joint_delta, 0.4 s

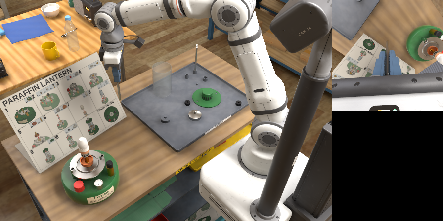R joints -30 20 92 0 69 -19, 515 263 329, -1 -1 -100, -76 66 0, 7. Torso joints 559. Base. Camera -320 721 1074, 56 -45 -69, -63 -78 0

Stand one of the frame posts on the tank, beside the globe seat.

R395539410503550606493 B500500500
